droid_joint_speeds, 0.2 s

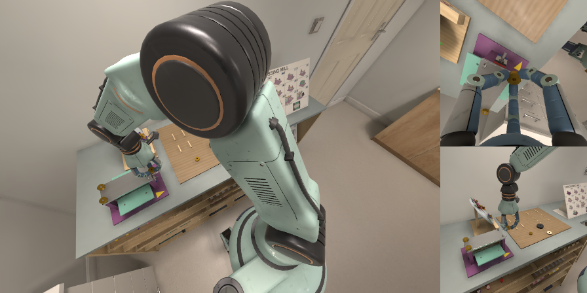R joints -37 24 102 -4 50 -145, 389 297 162, 0 0 -100, -100 -8 0, 19, tips 0 -17 146, 16 9 147, -15 8 146. Torso joints 309. Base. Camera 33 176 691, 50 -27 -82, -47 -88 0

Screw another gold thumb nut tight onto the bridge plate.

[-0.16, 0.15, -0.26, 0.01, 0.17, -0.97, 0.97, 0.000, 0.000, 0.000, 0.000, 0.000, 0.000, 0.000, 0.000, 0.000, 0.000, 0.000, 0.000, 0.00]
